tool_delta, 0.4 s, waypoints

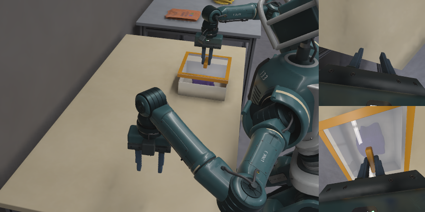R 220 701 1428, 0 100 0, -97 0 23, 15. L -9 688 747, 0 100 0, 99 0 -11, 46. Base. Camera 818, 1 55 84, 100 -3 0

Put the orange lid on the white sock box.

R509498503501500501485 L500500500 B500500500
